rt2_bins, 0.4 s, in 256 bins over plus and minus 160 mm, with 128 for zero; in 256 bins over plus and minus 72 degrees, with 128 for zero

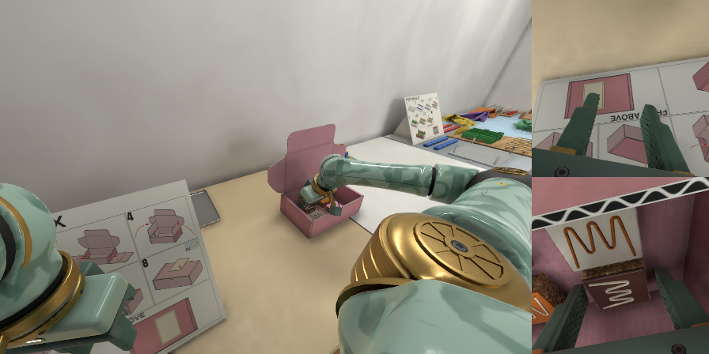R 350 -591 805, 39 -19 -90, 43 90 0, 66. L 412 -49 935, 6 -7 -100, 76 65 0, 41. Base. Head -57 31. Camera 184 -76 1246, 46 -72 -52, -84 -54 0

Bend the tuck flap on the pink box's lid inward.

0 119 130 176 131 134 127 102 128 128 128 128 128 128 160 128 128 128 128 128
